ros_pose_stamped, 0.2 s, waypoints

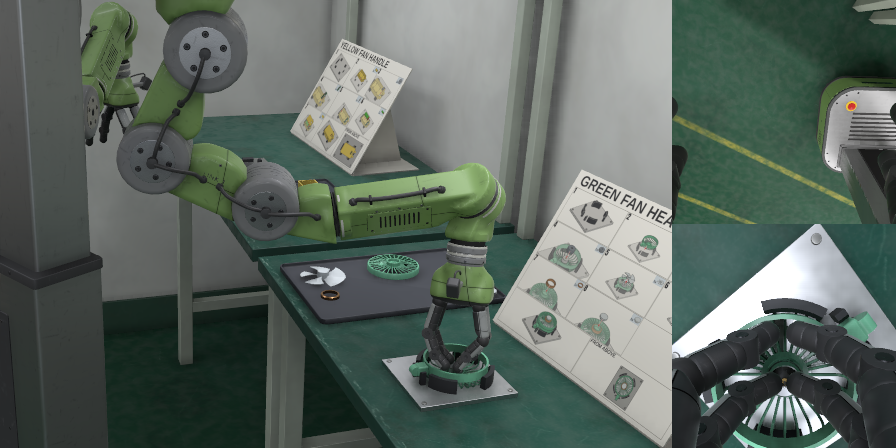R 300 -500 43, -22 -11 -97, -39 92 -2, 3, tips 19 -10 147, 18 10 146, -18 9 145, -18 -9 146. L 405 427 156, 0 0 -100, 0 -100 0, 126, tips 18 74 147, 18 -74 147, -18 -74 147, -18 74 147. Base. Camera -843 -1190 745, 73 59 -35, 64 -76 5
right_pose: {position: {x: 0.2998, y: -0.5005, z: 0.0428}, orientation: {x: 0.197, y: -0.972, z: 0.032, w: 0.121}}
right_gripper: {position: 0.0034}
right_thumb: {thumb_x: 0.0186, thumb_y: -0.0098, thumb_z: 0.1466}
right_index: {index_x: 0.0184, index_y: 0.0096, index_z: 0.1465}
right_middle: {middle_x: -0.0184, middle_y: 0.0088, middle_z: 0.1454}
right_ring: {ring_x: -0.0184, ring_y: -0.0091, ring_z: 0.1456}
left_pose: {position: {x: 0.4046, y: 0.4275, z: 0.1555}, orientation: {x: 1.000, y: 0.000, z: -0.001, w: 0.001}}
left_gripper: {position: 0.1261}
left_thumb: {thumb_x: 0.0184, thumb_y: 0.0740, thumb_z: 0.1466}
left_index: {index_x: 0.0184, index_y: -0.0741, index_z: 0.1465}
left_middle: {middle_x: -0.0184, middle_y: -0.0741, middle_z: 0.1465}
left_ring: {ring_x: -0.0184, ring_y: 0.0741, ring_z: 0.1465}
base: {forward: 0.0000, left: 0.0000, turn_left: 0.000}

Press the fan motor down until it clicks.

right_pose: {position: {x: 0.2957, y: -0.4972, z: 0.0280}, orientation: {x: 0.198, y: -0.972, z: 0.026, w: 0.128}}
right_gripper: {position: 0.0031}
right_thumb: {thumb_x: 0.0186, thumb_y: -0.0094, thumb_z: 0.1464}
right_middle: {middle_x: -0.0184, middle_y: 0.0102, middle_z: 0.1470}
right_ring: {ring_x: -0.0184, ring_y: -0.0105, ring_z: 0.1470}
left_pose: {position: {x: 0.4051, y: 0.4270, z: 0.1557}, orientation: {x: 1.000, y: 0.000, z: -0.001, w: 0.001}}
base: {forward: 0.0001, left: 0.0001, turn_left: 0.000}
